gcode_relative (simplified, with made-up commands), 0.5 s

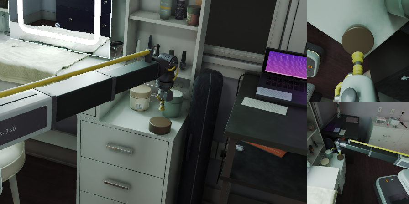R 512 807 90, 0 0 -100, 76 65 0, 40. Camera 541 -624 811, -4 90 -44, 99 9 9

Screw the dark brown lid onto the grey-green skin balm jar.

G91 G1 X0.0 Y0.1 Z-49.3 A0.0 B0.0 C0.0 S0.0
